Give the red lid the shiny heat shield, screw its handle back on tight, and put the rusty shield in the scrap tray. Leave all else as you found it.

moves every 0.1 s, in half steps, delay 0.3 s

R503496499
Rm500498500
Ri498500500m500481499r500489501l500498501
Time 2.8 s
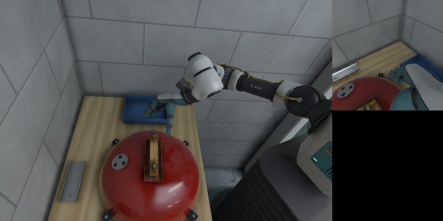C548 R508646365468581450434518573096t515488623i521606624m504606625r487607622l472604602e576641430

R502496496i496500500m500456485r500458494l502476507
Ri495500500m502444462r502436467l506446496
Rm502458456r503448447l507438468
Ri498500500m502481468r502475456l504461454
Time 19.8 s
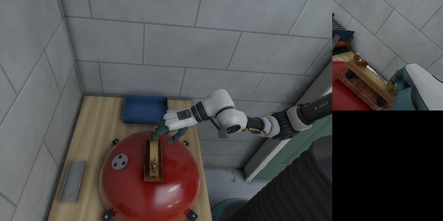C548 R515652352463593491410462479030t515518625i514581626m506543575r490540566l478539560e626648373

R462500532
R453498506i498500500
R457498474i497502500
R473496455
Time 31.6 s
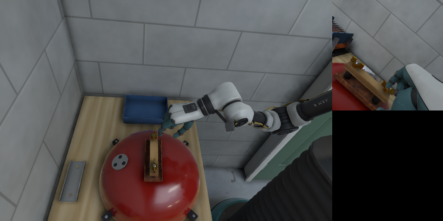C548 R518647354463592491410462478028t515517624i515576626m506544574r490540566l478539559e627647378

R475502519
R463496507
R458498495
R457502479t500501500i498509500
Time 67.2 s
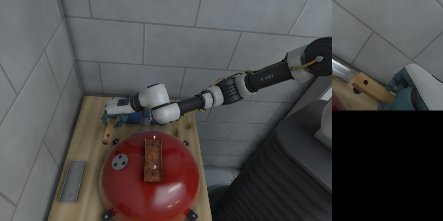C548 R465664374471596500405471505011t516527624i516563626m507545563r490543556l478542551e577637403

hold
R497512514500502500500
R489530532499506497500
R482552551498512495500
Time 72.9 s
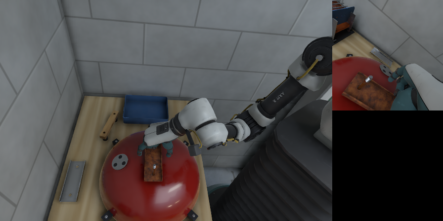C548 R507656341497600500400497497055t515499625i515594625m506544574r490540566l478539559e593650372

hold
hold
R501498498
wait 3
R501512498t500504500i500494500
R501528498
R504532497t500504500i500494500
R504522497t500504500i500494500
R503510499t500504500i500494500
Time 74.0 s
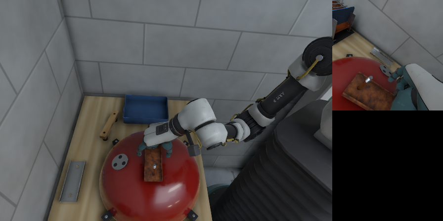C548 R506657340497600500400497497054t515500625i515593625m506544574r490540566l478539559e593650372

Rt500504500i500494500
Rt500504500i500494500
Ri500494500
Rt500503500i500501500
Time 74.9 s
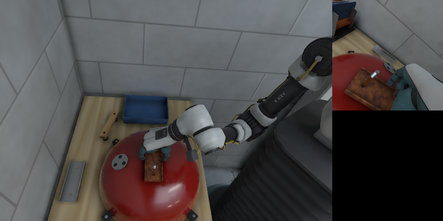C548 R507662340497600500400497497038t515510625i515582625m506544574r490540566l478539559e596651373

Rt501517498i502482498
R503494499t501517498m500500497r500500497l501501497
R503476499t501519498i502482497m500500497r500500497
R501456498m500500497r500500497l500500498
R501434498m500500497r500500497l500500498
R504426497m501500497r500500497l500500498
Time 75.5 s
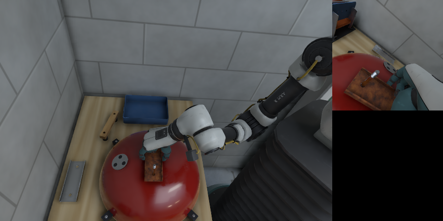C548 R507662340497600500400497497035t515512624i515579625m506544571r490540563l479540557e596651373

R504422497
R502422501m500500497r500501497l500501498
R501418512500506504500
R500418527497516510500
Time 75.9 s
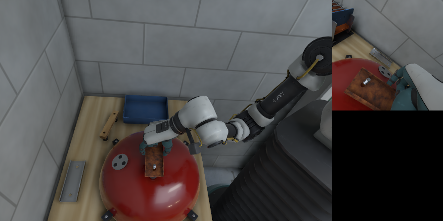C548 R507652340497600500400497497035t515512625i516579625m506544567r490540560l479540554e591650371

R498440555494524517500m500501498r500501499l500501498
R494466580494530522500
R495496591495532524500
R496512589495532524500i501482497r499501499
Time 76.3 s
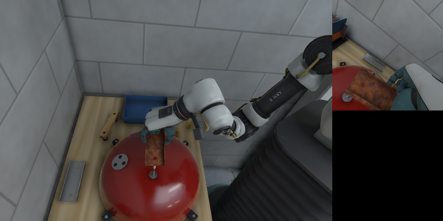C548 R506637343494600499400494501035t515512625i516579625m506544564r490541557l478541552e583646369

R498524581493532523500
R496530576494534522500
R496534572493534519500
R493538572495536515500
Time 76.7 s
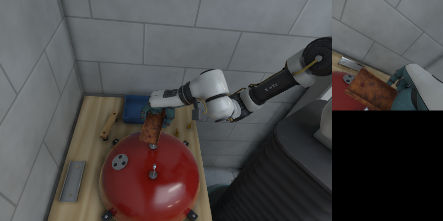C548 R504635359479598498405480522035t515512625i515579625m506545563r490542557l478542551e585645393

R493540572494538513500
R491544573494540508500
R491546573492542503500
R491546573492540498500
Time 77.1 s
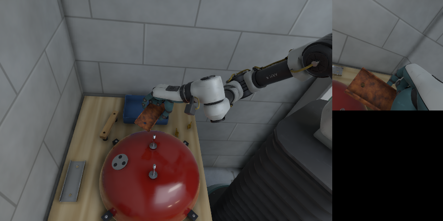C548 R503642375466594501416469544035t515512625i515579625m506545563r490542556l478542551e592637416

R490546571493540492500
R490546571493538488500
R489546568492538485500
R490546566491534482500
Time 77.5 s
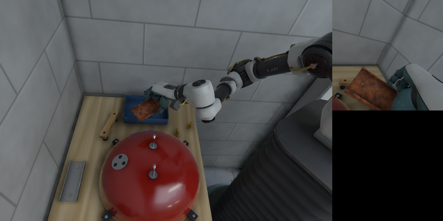C548 R501651390464593505432470567035t515512625i515579625m506545563r490542556l478542551e593630425

R489548564490534479500
R488548565491532478500
R489552564492530476500
R489556564494528477500
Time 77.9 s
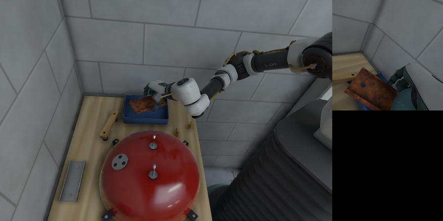C548 R500661404475596507449480584035t515512625i515579625m506545563r490542556l478542551e589624430

R491558556494524479500
R493554546495520484500
R496544527498514490500
R500534513500508496500
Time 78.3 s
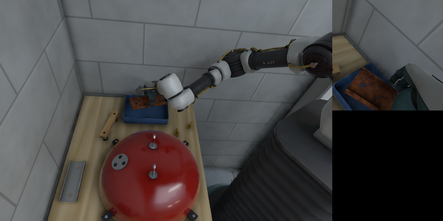C548 R498673418491600505465493594035t515512625i515579625m506545563r490542556l478542551e584622428

R501518503
hold
hold
hold
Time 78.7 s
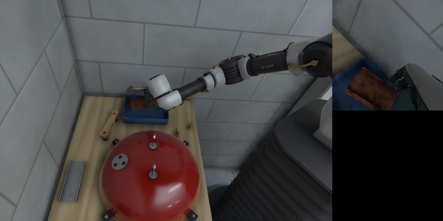C548 R497683424500600502475498597035t515512625i515579625m506545563r490542556l478542551e582627422

R500516500498502499500
R500538500
R501552498
R499552497
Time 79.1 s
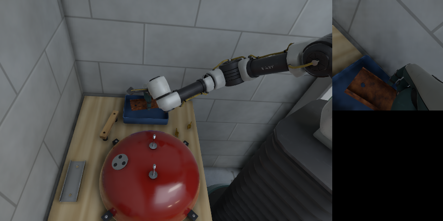C548 R497684425500600503475497597035t515512625i515579625m506545563r490542556l478542551e582628421

R501542498500500500500
R502532496
hold
R501502498
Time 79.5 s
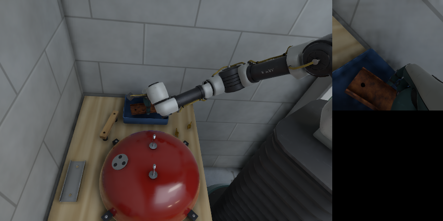C548 R497693425501600502476498597035t515512625i515579625m506545563r490542556l478542551e582633415

hold
hold
Rt500514498i501486498r500501500
Rt500505500i500495500
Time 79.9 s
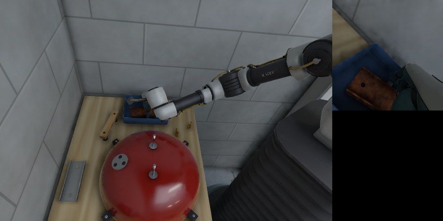C548 R497698425501600502476499597035t515512625i515579625m506545563r490542556l478542551e582635412

Rt500499500i500501500r500499500
Rt500497500i500503500r500499500
Rt500495500i500505500
Rt500491500i501510500m500499505r500499504l500498504
Rt500491500m500499506l500499503
R501498498t500493499i500505500m500500506r500499507l501498506
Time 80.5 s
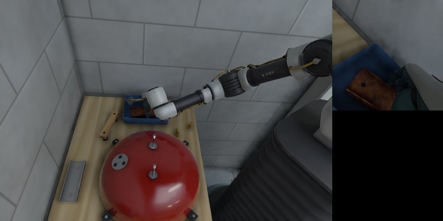C548 R497698425501600502476499597039t515509625i514582625m506545563r490542556l478542551e582635412

R501494498t500499500m500500506
R501474498i500499500m500500506r500500504l500500503
R500450500t500503500r500500502l500500502
R498428499499496502500t500503500r500500502l500500502
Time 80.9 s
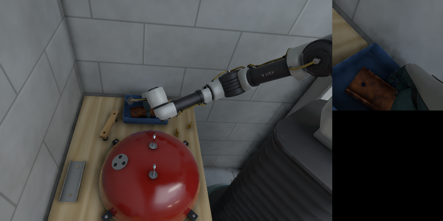C548 R497698425501600502476499597052t515500624i515590625m506544569r490540562l478540556e582635412

R495420497500490504500
R481434493503480508500
R469456491505472512500
R462474490506466514500
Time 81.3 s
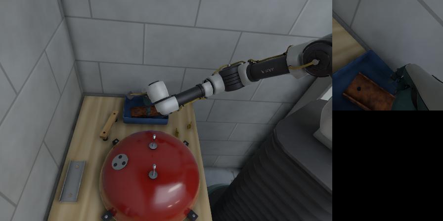C548 R497688425500600501475499597048t515503624i515589625m506544574r490540565l478539559e582631417

R461482490507464512500
R462486490506462510500
R460488491505460504500
R461488492503462499500
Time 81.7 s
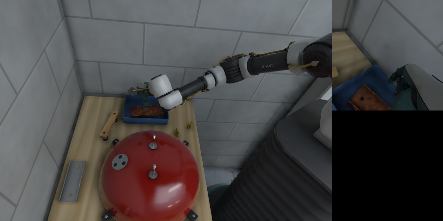C548 R490680424491600504457493590048t515504624i515589625m506544574r490540566l478539559e582626424

R460490491503462495500
R460490491500464491500
R460490491497466487500
R461490492495472487500
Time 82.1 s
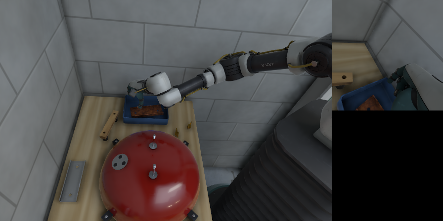C548 R482679422489599504435490575048t515504624i515589625m506544574r490540566l478539559e582624425

R465490494496476489500
R472492493497482492500
R477494493498488495500
R487496496499494497500
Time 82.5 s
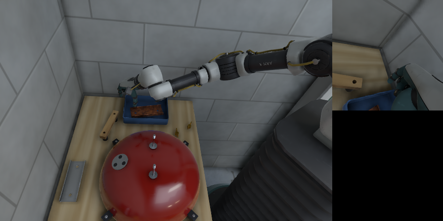C548 R474678421497600501420497560048t515504624i515589625m506544574r490540566l478539559e576623423

hold
R503496499
hold
hold
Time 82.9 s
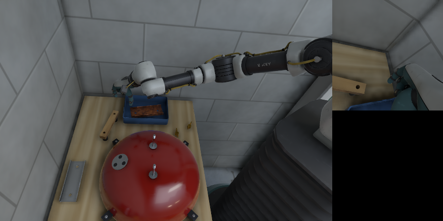C548 R470677421500600499415501553048t515504624i515589625m506544574r490540566l478539559e572623419

hold
B501500501
B504502509
B511506525
B519510542
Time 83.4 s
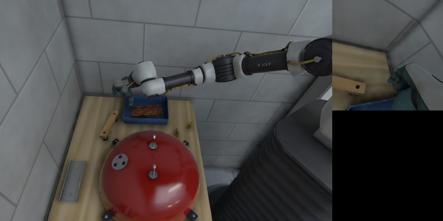C548 R470677421500600499415500553048t515504624i515589625m506544574r490540566l478539559e572623419

B525513556
B528515564
B529516567
B527515562
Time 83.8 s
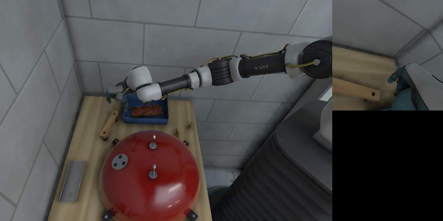C548 R463677406500600499412500547048t515504624i515589625m506544574r490540566l478539559e564623410

B524513554
B518510541
B510505524
hold
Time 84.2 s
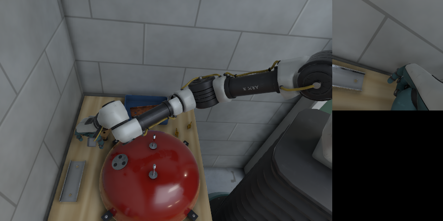C548 R447677356501600500405501530048t515504624i515589625m506544574r490540566l478539559e546623381

hold
hold
hold
hold
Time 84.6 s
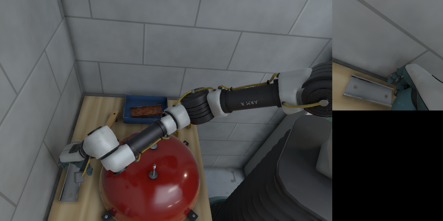C548 R443677334500600500402500522048t515504624i515589625m506544574r490540566l478539559e540622368

hold
hold
hold
hold
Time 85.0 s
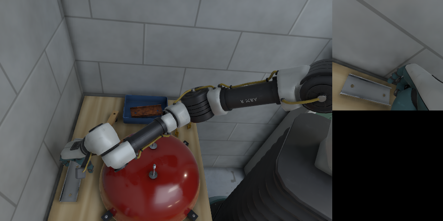C548 R443677336500600499402500522048t515504624i515589625m506544574r490540566l478539559e540623368

R493510496495494502500t500496500i500504500
R485526490490486502500
R478538487483478503500
R478540487480474504500
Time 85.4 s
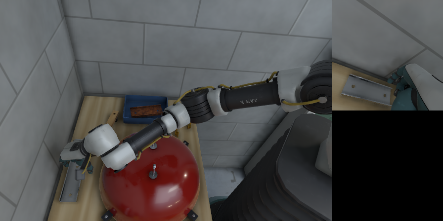C548 R443677335500600500402500522048t515504624i515589625m506544574r490540566l478539559e540623368

R478538489479474506500
R482536491481478506500
R487532494488484505500
R495528496494492504500
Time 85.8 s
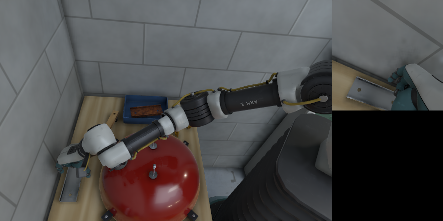C548 R439684333500599490400501509054t515500624i515593625m506544574r490540566l478539559e540624364

R502514496496496503500
R503504499
hold
hold
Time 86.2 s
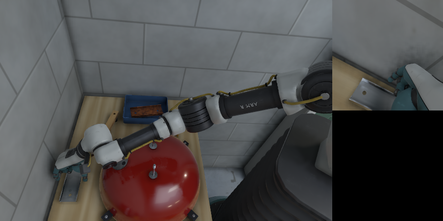C548 R436692331499598481400498497054t515500624i515593625m506544574r490540566l478539559e538625359

hold
hold
R505494498
hold
hold
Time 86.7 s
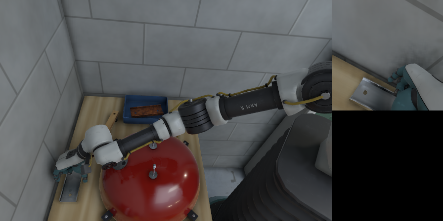C548 R436693331498598480400497497054t515500624i515593625m506544574r490540566l478539559e538625358

R504494500
hold
hold
hold
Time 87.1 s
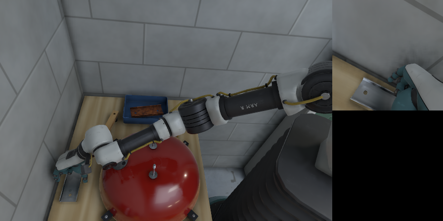C548 R436692331498598480400497497054t515500624i515593625m506544574r490540566l478539559e538625358

R500512500t500505500i500495500
R497528501
R499534497501500498500i500495500
R502524496t500504500i500495500
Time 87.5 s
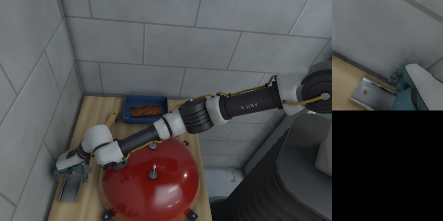C548 R436692331498598480400497497054t515500624i515593625m506544574r490540566l478539559e538625358

R505510498t500504500i500495500
Rt500504500i500495500
Rt500505500i500495500
Rt500505500i500495500
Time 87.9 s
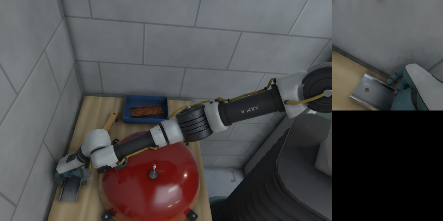C548 R435699331499598480400498497045t515505624i515586625m506544574r490540566l478539559e536625350

Ri500495500
Rt499500500i500499500
Rt499505500i500496500m500500499
Rt500513500i501489499m500500497r500500497l501500498
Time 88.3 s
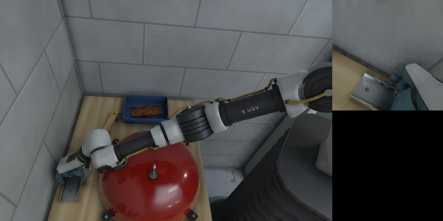C548 R435699331499598480400498497041t516507624i515581625m506544574r490540566l478539559e536625350

Rt500520498i501483497
Rm500500497r500500497l501501497
Rt501521498i502484497m500500497r500500497
R503496499i502484497m500500497l501500498
R505480498502496501500t500521498m500500497r500500497l500500498
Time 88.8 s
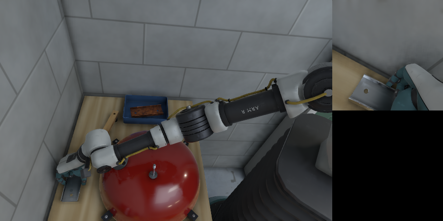C548 R435699331499598480400499497037t516508624i515576625m506544572r490540564l479539558e536625350

R511462496505492503500m500500497l500500498
R524440478512482503500m500500497r500501497l500500498
R541430458518476504500
R557424439521476508500i502483497m500500497r500501497l500501498
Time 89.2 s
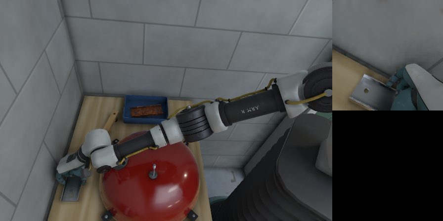C548 R435698331500598481400499496036t516509624i515576625m506544568r490540561l479540555e536625351

R565422432521482512500
R568420429518488518500
R566420434512492521500t502520498m500501499r500501499l500501499
R568418440505496522500
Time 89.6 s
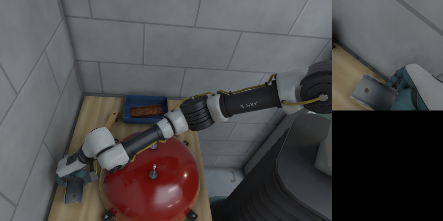C548 R441687325498600491402497482036t515509624i515577625m506544565r490541558l479540553e541626363

R568414444499500524500
R568414449494504526500
R567418455490504524500
R560428465488504521500
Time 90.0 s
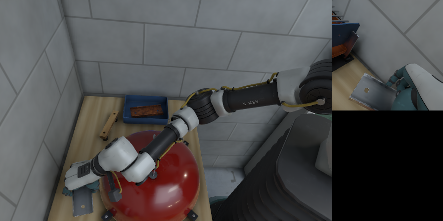C548 R454671312485599500404486475036t515509624i516577625m506545563r490542556l478542551e546627371

R552438472488502516500
R536460482488500510500
R524478487489500504500
R512492493
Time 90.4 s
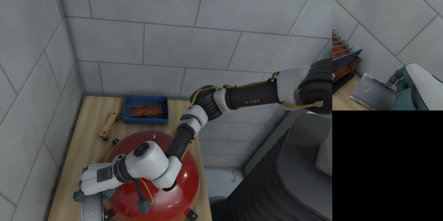C548 R466656303468595496407468479037t516509624i516577625m506545563r490542556l478542551e550628376

hold
hold
hold
hold
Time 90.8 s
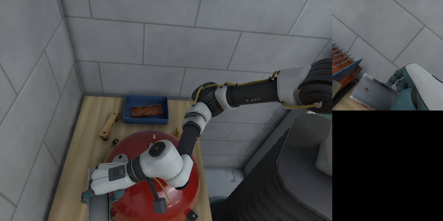C548 R471650300464593489409463482037t516509624i516577625m506545563r490542556l478542551e551627378

hold
R499498497
hold
hold
